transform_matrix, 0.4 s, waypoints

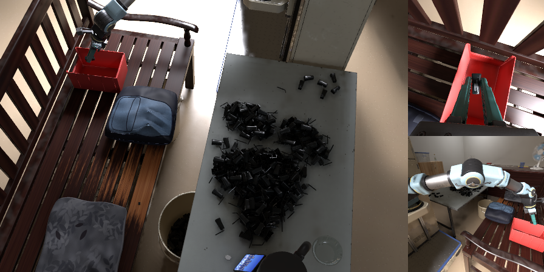R 581 -841 557, 12 -44 -89, -97 -24 -2, 19. Camera 1725 -94 2080, -48 -10 -87, -19 98 0
matrix: 0.203 -0.972 0.121 0.581 -0.865 -0.236 -0.443 -0.841 0.459 -0.015 -0.888 0.557; gripper: 0.019

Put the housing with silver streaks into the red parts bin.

matrix: 0.204 -0.971 0.124 0.578 -0.862 -0.238 -0.448 -0.852 0.465 -0.016 -0.885 0.542; gripper: 0.013
